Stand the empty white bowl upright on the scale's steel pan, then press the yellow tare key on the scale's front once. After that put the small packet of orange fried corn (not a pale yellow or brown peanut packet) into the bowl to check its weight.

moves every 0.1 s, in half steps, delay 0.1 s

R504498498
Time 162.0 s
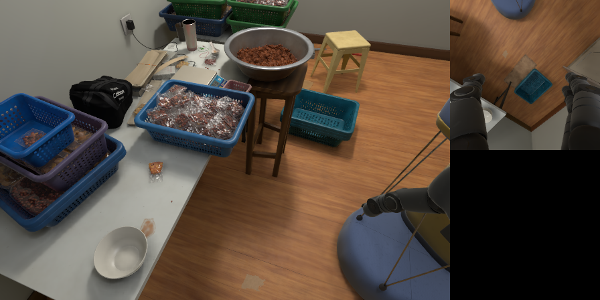C548 R561592279501600500529500404153t500408677i515590678m485590678e566483386

R496500500
R486504502
R466510507
R443516515501500502500
R421524519499498503500
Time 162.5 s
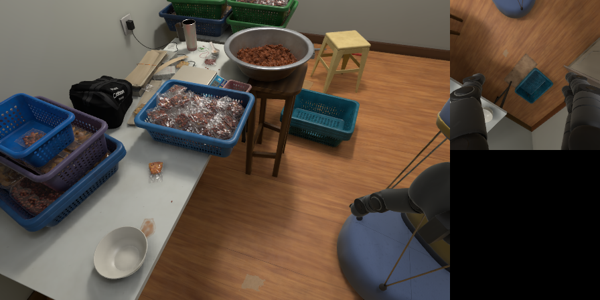C548 R553595280500600500529500404153t500408677i515590678m485590678e564485388

R410528522498496505500e481520517
R404530524499496507500e485518515
R401528523497494508500e482522514
R402530525498494510500e480524515
R402530525496494510500e480526515
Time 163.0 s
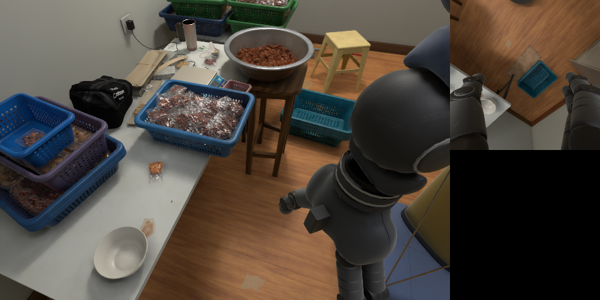C548 R526604287496600498533499406153t500408677i515590678m485590678e559490392

R400530524496494510500e479528513
R400530524496494510500e479530511
R402530525498494510500e480532508
R402530525498494510500e479534507
R401528523496496510500e481534506
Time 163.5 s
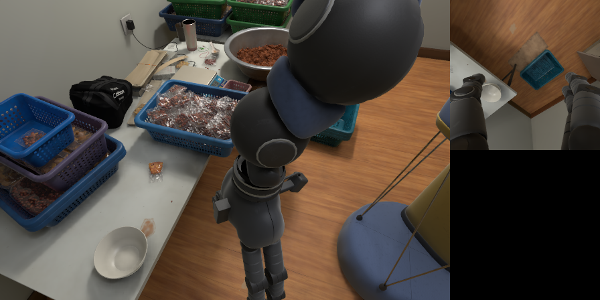C548 R497613295489599494539499408153t500408677i515590678m485590678e554498395

R401528523496496510500
R402530525496494510500
R400528524496494510500
R401530523496494510500e469562504
R401530523496494512500e470564501
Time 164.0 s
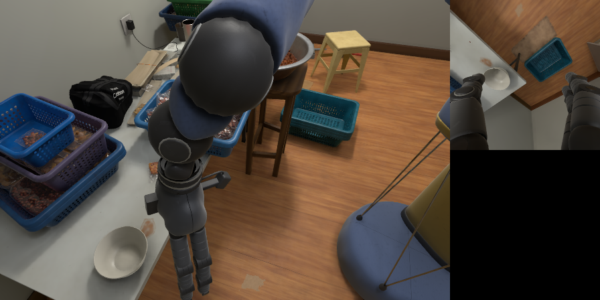C548 R469621301482598490544499410153t500408677i515590678m485590678e548509397

R401534523498494510500e475566493
R403536523498496510500e474576489
R407544521497496508500e475580482
R410550522e481582469
R415558520500498504500e482598457
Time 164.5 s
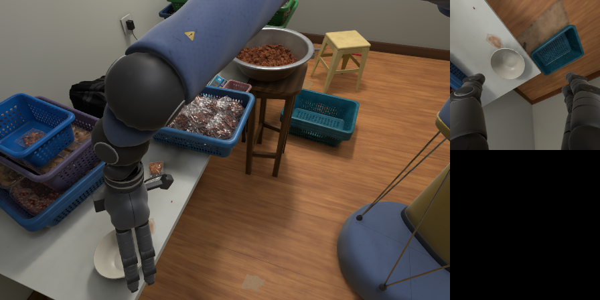C548 R442634308478597487548499412153t500408677i515590678m485590678e542527393

R426570515500500504500
R443578513
R464574506e496592458
R482558503e497580471
R496540502
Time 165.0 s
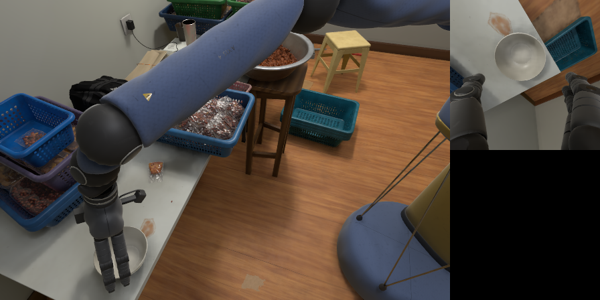C548 R427653312477596487548500412153t500408677i515590678m485590678e540550384

R502518499
R504504498
hold
hold
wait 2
R506496500
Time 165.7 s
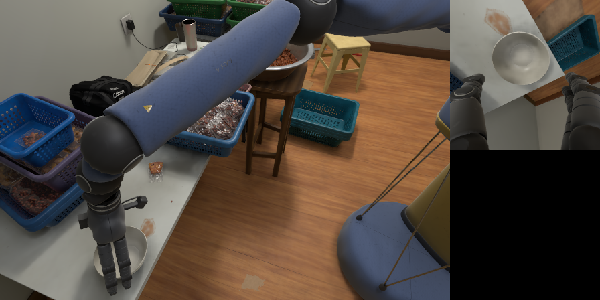C548 R427656312476596487548500412153t500408677i515590678m485590678e540552384

R508494499
hold
hold
hold
R505500511
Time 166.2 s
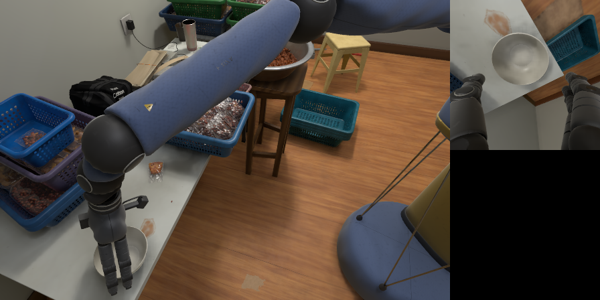C548 R428656312476596487548500412153t500408677i515590678m485590678e539551384

R507506521
R507520523
R506536515t500504500i500496500m500496500
R505546507t500512500i500488500m500488500
R505546502
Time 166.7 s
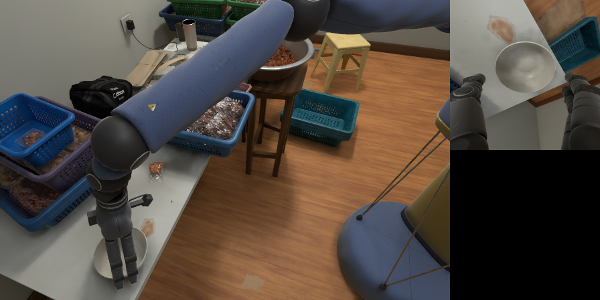C548 R428664316476596487548500412149t500413677i515585679m485585679e538555389

R504534500t500510499i500490499m500490499
R504524500t500508499i500490499m500490499
R502512499t500507500i500489500m500489500
Rt500502500i500495500m500501500
Rt500497501i500499501m500498501
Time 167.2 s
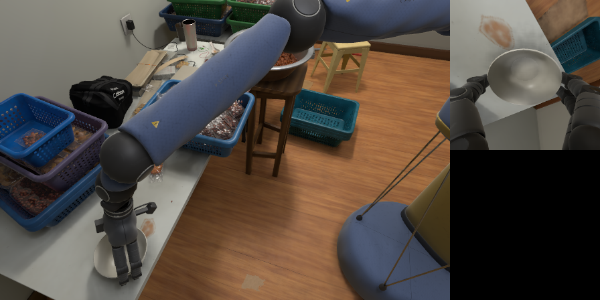C548 R428670316476596487548500412127t500423676i515570678m485574678e538559389

R504496500t500501502i500498501m500495501
Rt500506502i500494501m500491501
Rt500509502i500493501
Rt500510502i500491501m500491501
Rt500511501i500492500
R504486498
R504474500t500510501
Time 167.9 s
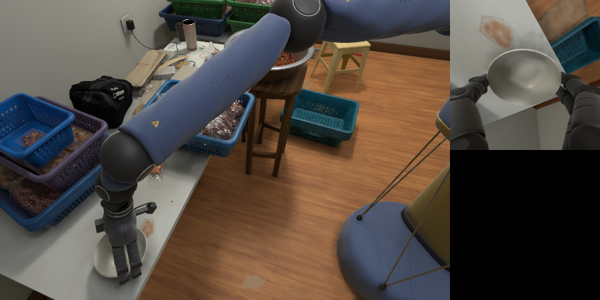C548 R428669316476596487548500412125t500423677i515568678m485571678e538558389

R503452503
R506434508
R509426516e501460513
R509430522e501460517
R508450518e501476508
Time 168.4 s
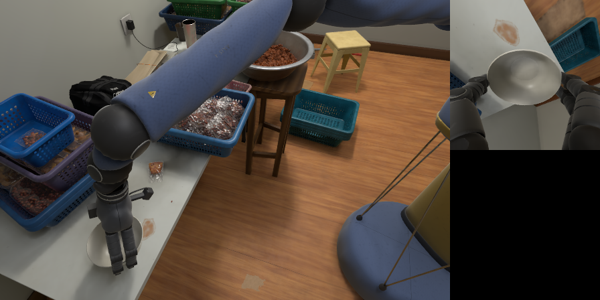C548 R429653319475596487548500412125t500423677i515568678m485571678e537547396

R507472512
R506486504
hold
hold
R506492508
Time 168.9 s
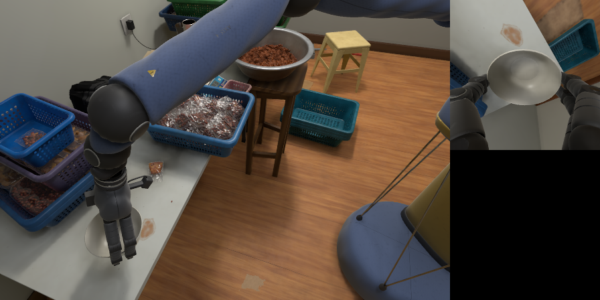C548 R430650321476596487548500412125t500423677i515568678m485571678e537544398

R509484522
R516470543
R521460561
R525452576
R529450585
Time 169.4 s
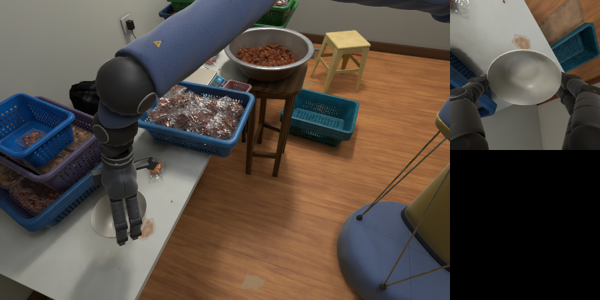C548 R434642334475596487548500412125t500423677i515568678m485571678e537536416

R528448594e510460593
R529450596501498497500
R532454597
R532462597
R530466600
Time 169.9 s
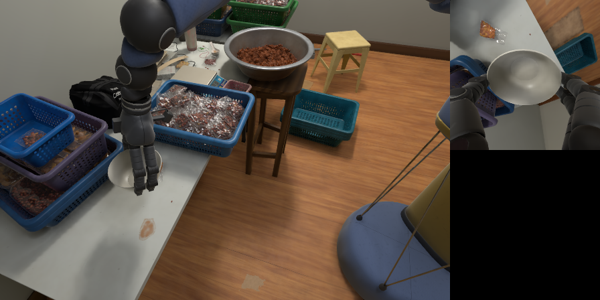C548 R442630361475596487548500412125t500423677i515568678m485571678e542525445

R531470602500498500500e527482593
R531476602
R534482603
R531488602501498497500
R528492605e534504581
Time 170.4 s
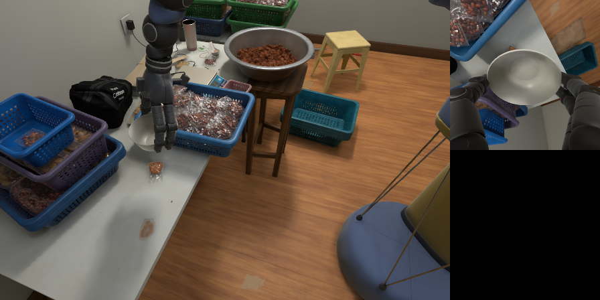C548 R450626389475596486550500413125t500423677i515568678m485571678e552522472

R526496606e534506577
R522496606e535510574
R518496607e534528577
R516496606e533540575
R513496609502498499500e535532568
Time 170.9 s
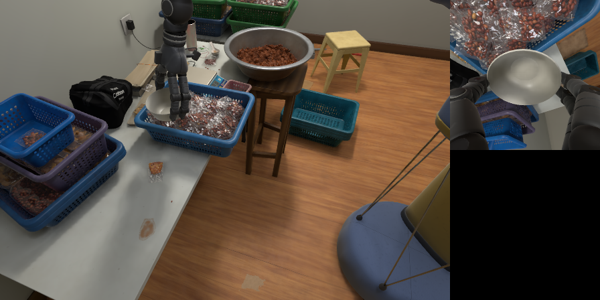C548 R455626419476596486550500413125t500423677i515568678m485571678e563526496

R510496608e539520562
R509494606e535516553
R509496606e536516550
R509496606e537514548
R509496606500498500500
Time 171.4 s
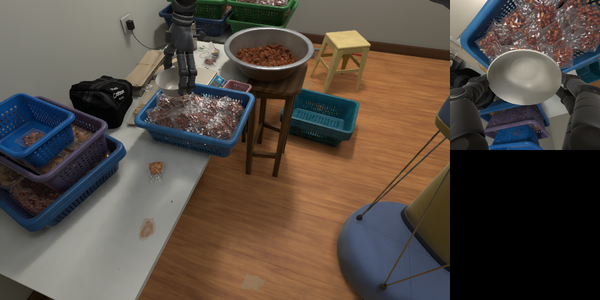C548 R458625452476596486551500414125t500423677i515568678m485571678e574530512

R507496607
R508496609
R508496609e528512532
R507496607502500499500
R509502605
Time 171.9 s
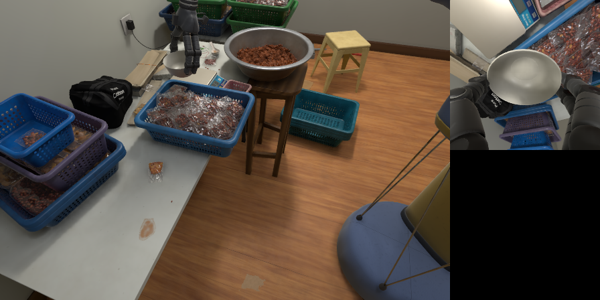C548 R459626480477596485552499415125t500423677i515568678m485571678e584535523

R508512603
R506528599
R507544590e512542519
R507558564e505542513
R506562541
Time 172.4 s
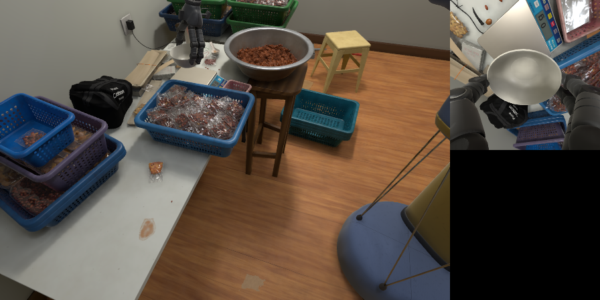C548 R461637505477596485552499415125t500423677i515568678m485571678e589543529

R502546516
R504528505
R504508498
R504500498
hold
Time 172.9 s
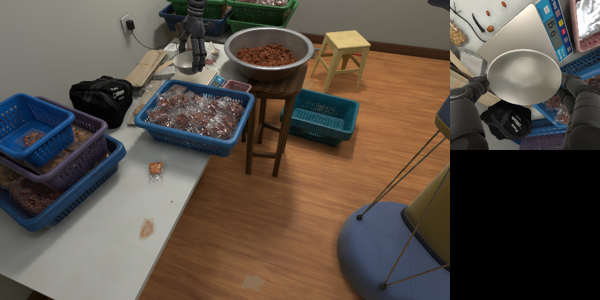C548 R461644507477596486552500415125t500423677i515568678m485571678e589546530

hold
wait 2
R501494497t500509502i500492502
R500492496
hold
hold
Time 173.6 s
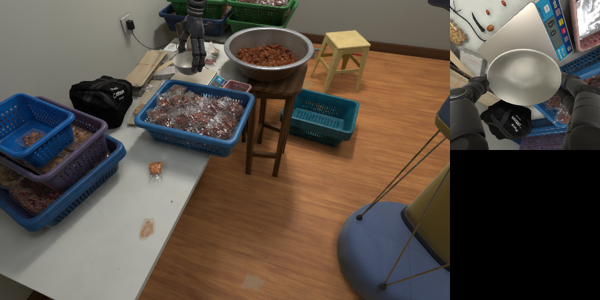C548 R460644507477596486552500415125t500422677i515568679m485571678e589546530

hold
R503502501
R504512505
R504524509
R502530514
R503530512
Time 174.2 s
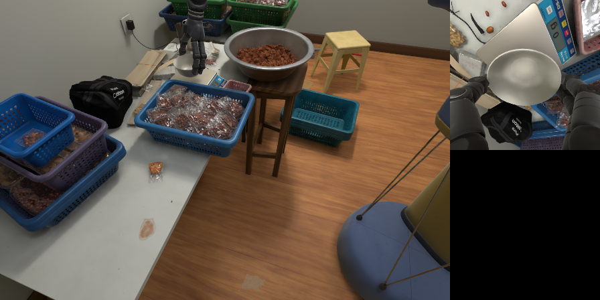C548 R460651510477596486552500415125t500422677i515568679m485571678e588548530

R503524507e496526500
R503514503501500502500e496524500
R504510500t500507501i500494500m500494500e492520497
R503502497t500502500i500498500m500498500
Rt500499500i500501500m500501500
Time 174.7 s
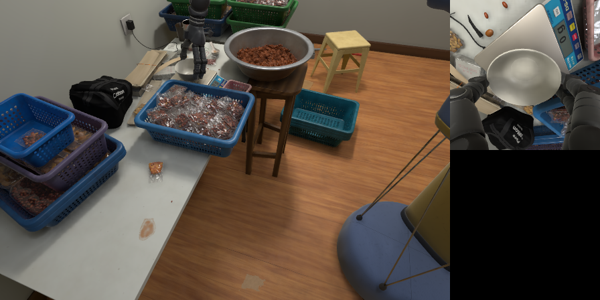C548 R461655510476596486552500415126t500422676i515568679m485571678e589553531

Rt500498500i500502500m500502500
Rt500497500i500504500m500504500
Rt500496500i500504500m500505500
Rt500495501i500514500m500512500
Ri500512500
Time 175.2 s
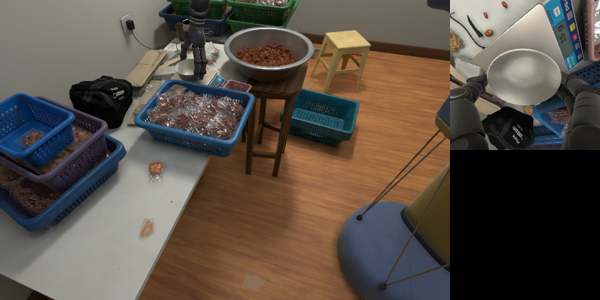C548 R461655510476596486552500415138t500416676i515575679m485578678e589553531

Rt500496500i500510499m500507500
hold
Rt500499500
hold
Ri500501500
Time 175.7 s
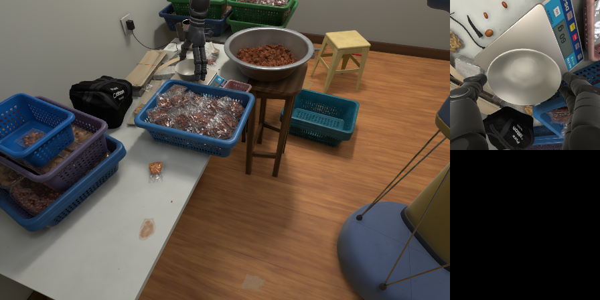C548 R460655510476596486552500415151t500413677i515586678m485585678e589553531

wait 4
R502496499
hold
hold
R504486498
R504472498
R506452498
R509438496499498498500t500504500i500496500m500495500
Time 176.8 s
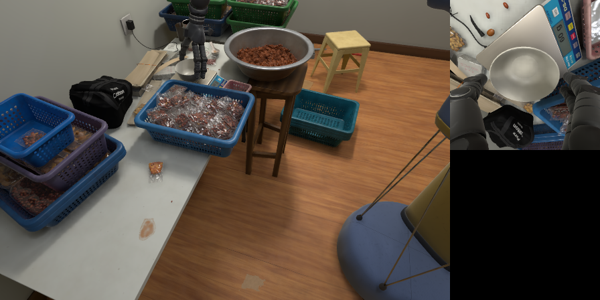C548 R461650510476596486552500415151t500413677i515586678m485585678e590551531

R526438489497498497500t500512500i500488500m500487500
R545448477494498496500i500488500m500487500
R567468468491496493500t500509500i500489500m500488500
R585484460487494490500t500505500i500490500m500495500
R593494457487494488500t500505500i500495500m500495500e542512528
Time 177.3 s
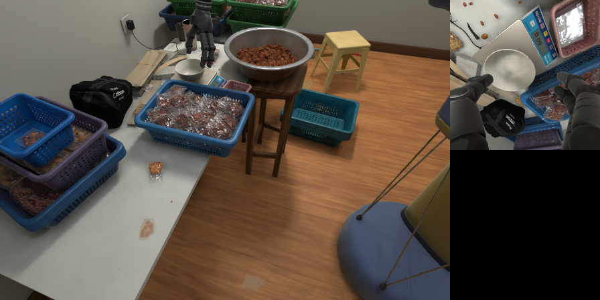C548 R475639504481596479555492417121t500426677i515570678m485569678e599552538

R594498455487494488500t500506499i500495500m500496500
R593506453485492489500t500497500i500499500m500497500
R589520459485492489500t500500501i500494500m500494500
R574544465484494487500t500503500i500499500m500499500
R556562473487494488500t500505500i500497500m500497500
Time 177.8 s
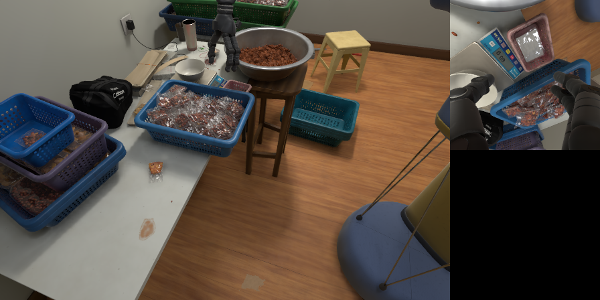C548 R498644492491594466558477422113t500429677i515564678m485564678e611558545

R534572484490494491500t500503499i500502500m500502500
R518566492491496495500t500501499
R509546496
R506528498
R503510501
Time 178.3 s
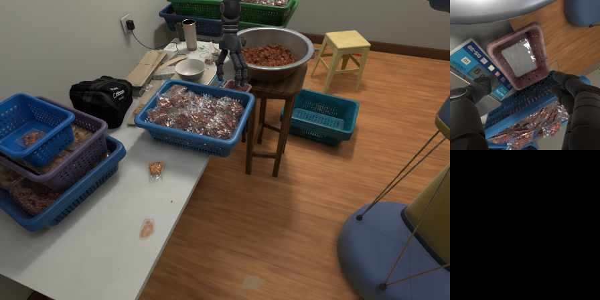C548 R503659490497592461559470425110t500433676i515566678m485565678e612561546

R502500499
hold
hold
R502504499
R502512499
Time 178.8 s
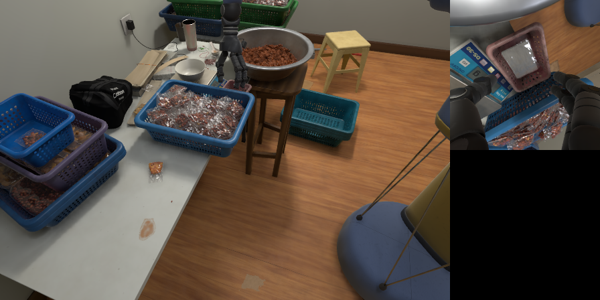C548 R503661490496592461559470425110t500433676i515566678m485565678e612562546

R504522498
R504526498e493498499
R504520498e493496494
R504512498
R504510498
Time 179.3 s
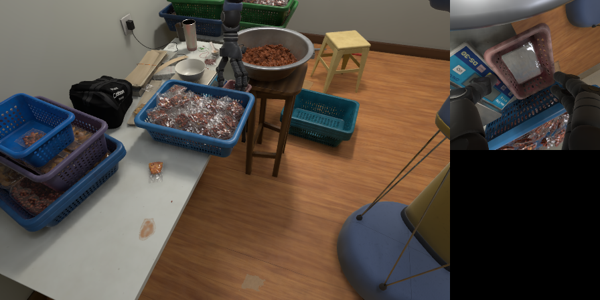C548 R503667490496592461559470425110t500433676i515566678m485565678e611561545

R502510499
Rt500499501
Rt500497501
hold
hold
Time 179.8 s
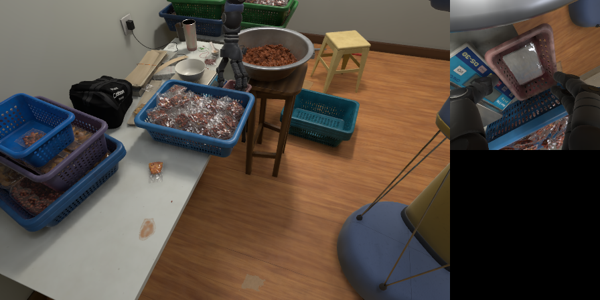C548 R503667490495592462559472424107t500436677i515566678m485565678e611562546

R504496498t500495500
R504484498t500501500i500496500m500495500
R499466498t500510500i500488500m500487500
R499448498
R498434496497496503500t500509500i500488500m500488500
R496422495499490507500t500505500i500488500m500489500
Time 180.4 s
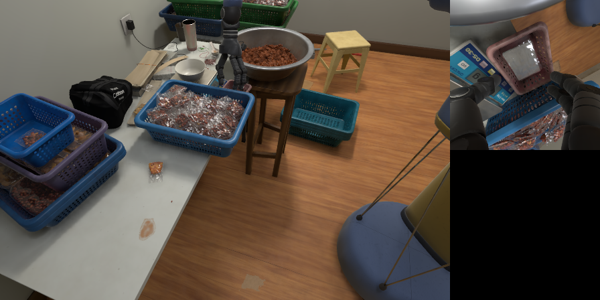C548 R502660490496592461559471425089t500444677i515555678m485554678e613561546

R491408489501484508500i500495500m500495500
R482400477504478509500t500505500i500495500m500495500
R473408461508472510500i500497500e454460473
R465422447512468508500t500504500e436450461
R456440436514468507500t500500499i500499500m500499500e420446447
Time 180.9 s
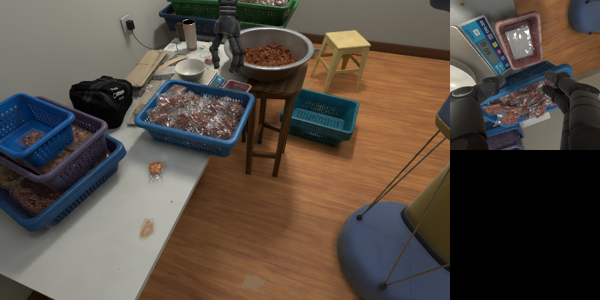C548 R497636484495593463575479438074t500450677i515546678m485546678e605553542

R452458427515468505500t500504500i500497500m500497500e417446439
R450472421515468505500t500503500i500499500m500499500e412440428
R449484419515468505500i500498500m500498500e413436421
R448490416515468505500i500501500m500501500e416444416
R450496415515468505500i500501500e415456410
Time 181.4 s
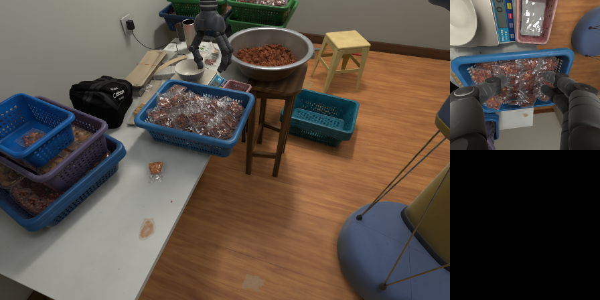C548 R483628464500597475592490462068t500454677i515544678m485544678e582536522

R450500415515468505500i500501500
R449500417515468505500
R449500417515468505500
R450498417515468505500
R452498416514468507500e436478392
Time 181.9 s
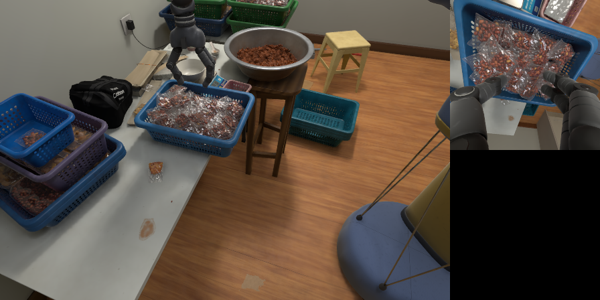C548 R468629442503599489600496491069t500454677i515545678m485545678e561528495

R450500417514468507500e444480391
R451498418514468507500
R450498417513468505500
R450504417511470506500
R448510411509472507500
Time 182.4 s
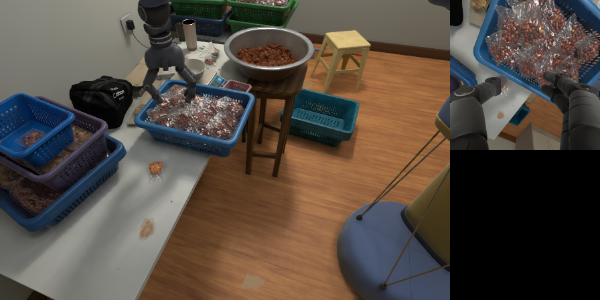C548 R453630419500600502598500522069t500454677i515545678m485545678e548523464

R448520416509478505500
R451534418506486504500
R458554429503494503500
R466572443
R476588462501500502500
